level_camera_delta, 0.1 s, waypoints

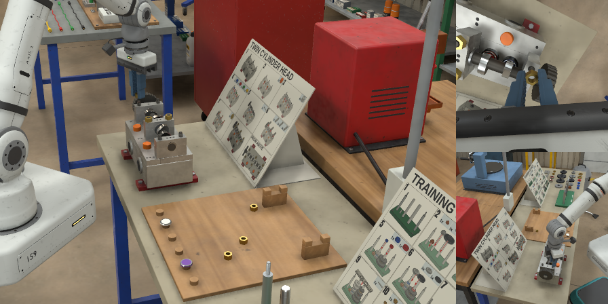R -231 701 1706, 0 100 1, -74 0 67, 16. Base. Camera 871, 1 46 89, 100 -2 0

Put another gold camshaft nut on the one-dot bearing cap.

R502517502500501500484 B500500500
